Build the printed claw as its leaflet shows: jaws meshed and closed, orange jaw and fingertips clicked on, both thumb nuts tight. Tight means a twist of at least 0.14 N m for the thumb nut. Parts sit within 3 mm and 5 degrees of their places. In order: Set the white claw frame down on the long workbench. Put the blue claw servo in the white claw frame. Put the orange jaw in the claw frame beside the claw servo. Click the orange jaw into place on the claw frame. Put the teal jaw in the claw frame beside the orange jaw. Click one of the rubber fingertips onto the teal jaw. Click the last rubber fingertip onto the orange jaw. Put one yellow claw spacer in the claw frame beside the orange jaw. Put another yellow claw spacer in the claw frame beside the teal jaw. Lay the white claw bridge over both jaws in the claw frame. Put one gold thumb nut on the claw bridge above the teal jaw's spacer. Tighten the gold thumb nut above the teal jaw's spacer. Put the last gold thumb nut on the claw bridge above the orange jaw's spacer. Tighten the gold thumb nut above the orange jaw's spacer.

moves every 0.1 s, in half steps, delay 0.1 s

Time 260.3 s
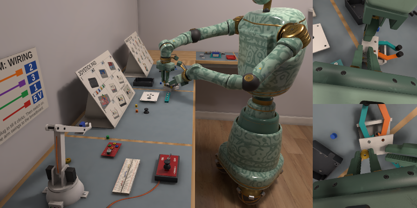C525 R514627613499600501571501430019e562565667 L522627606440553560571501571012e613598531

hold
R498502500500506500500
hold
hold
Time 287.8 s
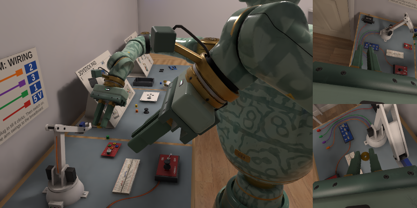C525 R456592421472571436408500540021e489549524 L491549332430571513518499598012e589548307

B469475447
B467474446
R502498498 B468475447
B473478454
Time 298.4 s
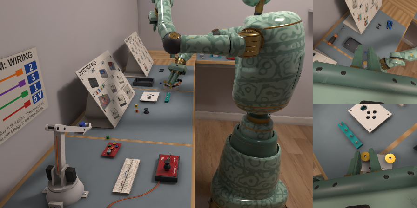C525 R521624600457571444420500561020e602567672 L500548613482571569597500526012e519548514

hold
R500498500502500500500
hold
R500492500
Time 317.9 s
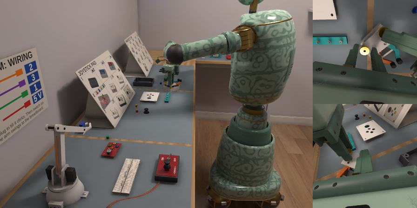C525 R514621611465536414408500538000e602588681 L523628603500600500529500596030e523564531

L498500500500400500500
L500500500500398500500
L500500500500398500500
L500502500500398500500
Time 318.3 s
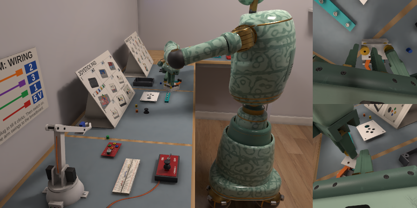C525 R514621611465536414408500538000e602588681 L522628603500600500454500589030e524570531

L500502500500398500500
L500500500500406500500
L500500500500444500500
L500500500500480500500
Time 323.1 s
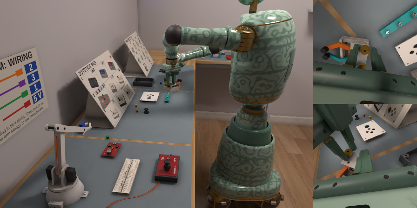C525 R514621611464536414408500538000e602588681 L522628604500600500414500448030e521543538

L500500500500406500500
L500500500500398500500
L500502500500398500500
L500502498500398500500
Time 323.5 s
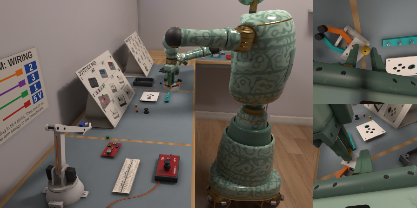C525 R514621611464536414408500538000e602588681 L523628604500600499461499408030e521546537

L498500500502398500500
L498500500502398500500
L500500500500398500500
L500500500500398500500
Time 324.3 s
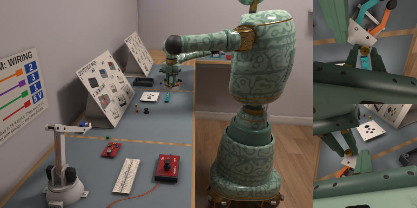C525 R514621611464536414408500538000e602588681 L523628603500600500592500460030e521554534

L500502500500398500500
L500502502500398500500
L500500500500396500500
L500500500500398500500
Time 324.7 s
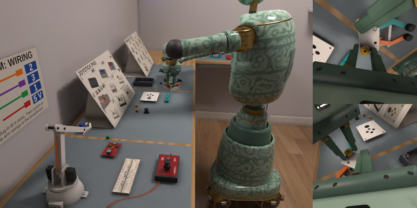C525 R514621611464536414408500538000e602588681 L522628603500600500593500537030e522559532

L500500500500398500500
L498500500500400502500
L498500500500398502500
L500502500500398500500
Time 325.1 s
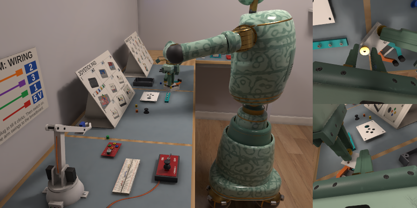C525 R514621611464536414408500538000e602588681 L522628603500600500539500592030e523564532

L500502500502398500500
L500500500502398500500
L500500500500398500500
L500500502500398500500
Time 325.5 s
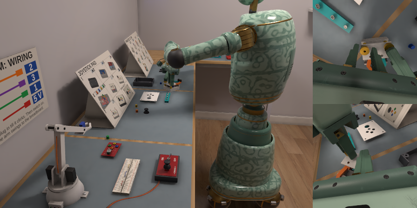C525 R514621611464536414408500538000e602588681 L522628603500600500462499593030e524569531

L500500502500398500500
L500502500500398500500
L498502500500424500500
L498500500500464500500
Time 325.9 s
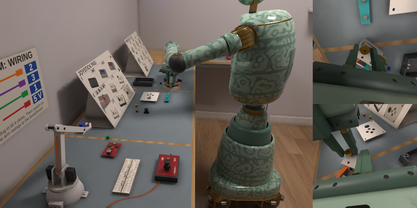C525 R514621611464536414408500538000e602588681 L523628603499600500408500539030e526575531

hold
L500500500500500500500
L500500500500500500470
hold
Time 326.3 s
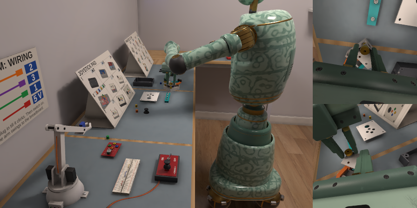C525 R514621611464536414408500538000e602588681 L523628603500600500403500523030e526576531

hold
hold
L498500500500524500500
L498500500500566500500
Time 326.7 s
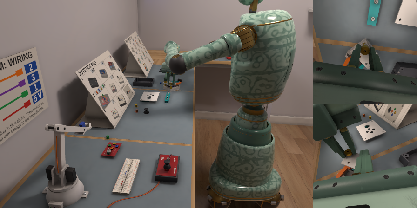C525 R514621611464536414408500538000e602588681 L523628603500600500403500526021e526576531

L498500500500594500500
L498500500500602500500
L498500500500602500500
L498500502498602500500
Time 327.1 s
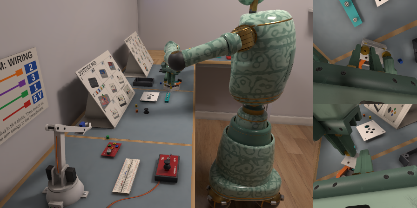C525 R514621611464536414408500538000e602588681 L523628603500600500442500582021e525571531

L498500502498604500500
L498500502500602500500
L498500502500602500500
L498500502500602502500
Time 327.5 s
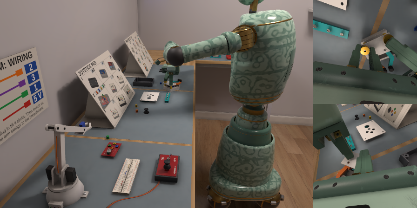C525 R514621611464536414408500538000e602588681 L523628603500600500517500598021e523566531

L498500502500602502500
L498500502500602500500
L498500502500600500500
L498500502500602500500
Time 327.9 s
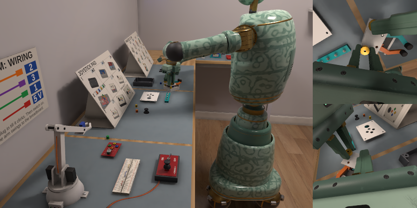C525 R514621611464536414408500538000e602588681 L523628603500600500582500558021e522561532

L500500502500604500500
L500500502500602500500
L500500502500602500500
L500500502500602500500
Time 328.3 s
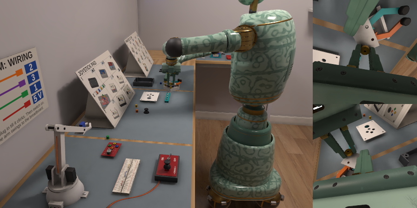C525 R514621611464536414408500538000e602588681 L523628603500600500599500483021e522556533

L500500502500602500500
L500500502498602502500
L500500502498602502500
L500500502500602500500
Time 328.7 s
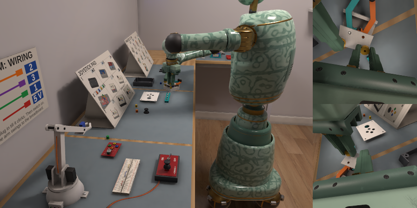C525 R514621611464536414408500538000e602588681 L522629603500600499557500418021e521552534

L500500502500602498500
L500500502500602500500
L500500500500602500500
L500500500498602500500
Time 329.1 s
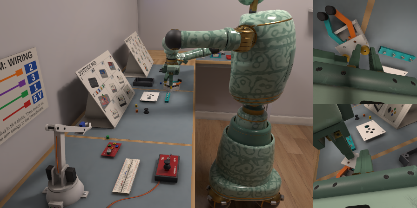C525 R514621611464536414408500538000e602588681 L522629603500600500482500402021e521548536

L500500500498602500500
L500500500498600500500
L500500500498578500500
L500500500498536500500
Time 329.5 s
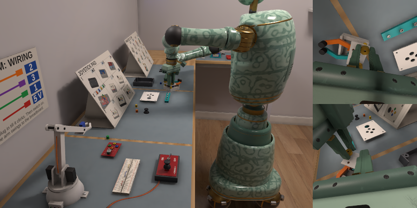C525 R514621611464536414408500538000e602588681 L523629603500600500420500440021e521544537

hold
L498500500500500502500
hold
hold
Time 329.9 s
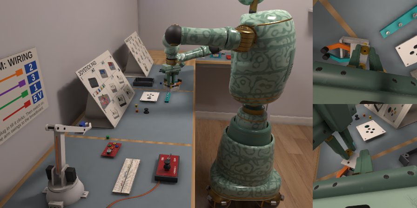C525 R514621611464536414408500538000e602588681 L523629603500600500415500448021e521543538

L498500500500500500510
hold
hold
L500500500
L500500500500476500500
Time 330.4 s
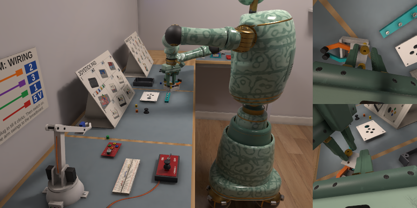C525 R514621611464536414408500538000e602588681 L522629603500600500415500448031e521543537

L500500500500434500500
L500500500500406500500
L500500500500400500500
L498502500500398500500
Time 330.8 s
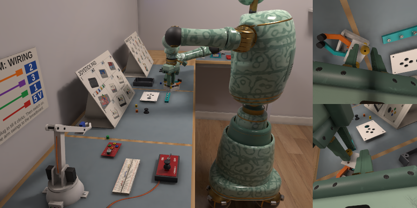C525 R514621611464536414408500538000e602588681 L523628603500600500444500417031e521545537

L498502500500396500500
L500500500502400500500
L500500500502398500500
L500500500500398500500
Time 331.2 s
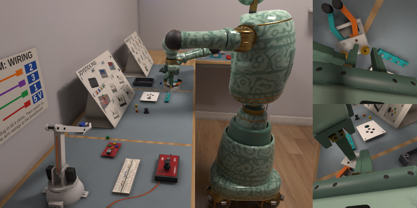C525 R514621611464536414408500538000e602588681 L522628603500600500519500402031e521549535

L498500500500400500500
L498500500502398500500
L500502500502398500500
L500502500500398500500
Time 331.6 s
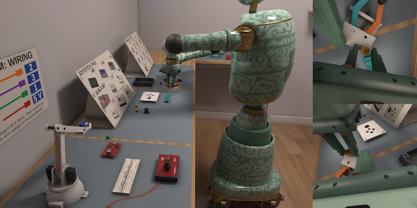C525 R514621611464536414408500538000e602588681 L522628603500600500583500444031e521553534

L500500500500398500500
L500500500500398500500
L500500500500398500500
L498502500500400500500
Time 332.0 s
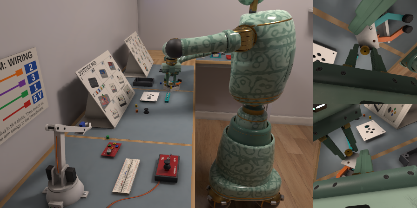C525 R514621611464536414408500538000e602588681 L523628603500600500598500519031e522558533

L500502500502400500500
L500500500502398500500
L498500500500398500500
L498500500500396500500
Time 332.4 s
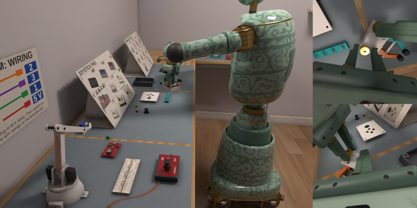C525 R514621611464536414408500538000e602588681 L523629603500600501565500576031e523563531

L500500502500398500500
L500502500500398500500
L500502500500398500500
L500500500500400500500
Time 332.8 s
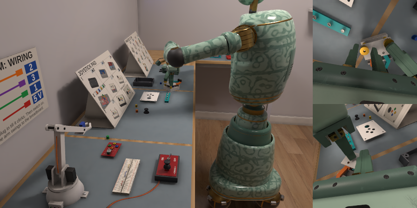C525 R514621611464536414408500538000e602588681 L522629603500600500481500598031e524568531

L500500500500400500500
L500500500500400500500
L500500500500398500500
L498502502500420500500
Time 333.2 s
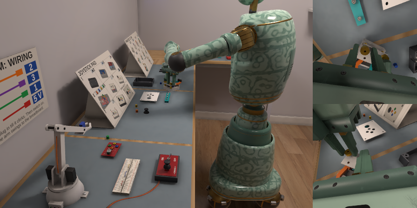C525 R514621611464536414408500538000e602588681 L523628603500600500418500557031e525573531

L498502502500464500500
L500500500500492500500
hold
L498500500500500500469
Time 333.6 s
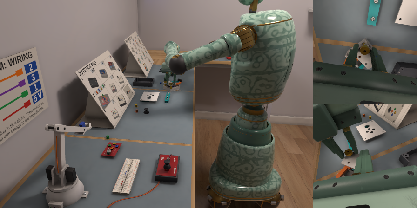C525 R514621611464536414408500538000e602588681 L523629604500600500403500523031e526576531

hold
hold
hold
L498500500500524500500
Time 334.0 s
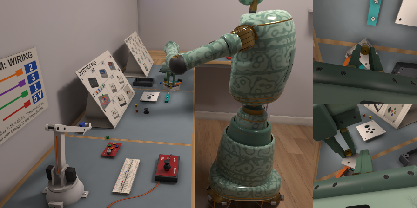C525 R514621611464536414408500538000e602588681 L523629603500600500403500523021e526576531

L498500500500566500500
L498500500500592500500
L498500500500602500500
L498500500498602500500
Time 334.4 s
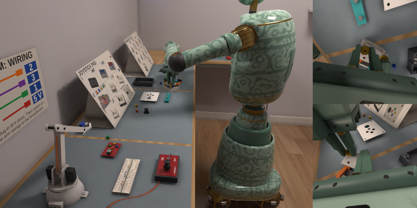C525 R514621611464536414408500538000e602588681 L523629603500600500427500569021e525573531

L498500500498602502500
L500500500500602500500
L500500502500604500500
L498500502500602500500
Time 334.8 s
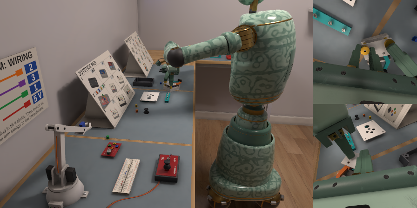C525 R514621611464536414408500538000e602588681 L523629603500600500497500600021e524567531

L498500502500602500500
L498500502500602500500
L498500502500602500500
L500500502500600500500
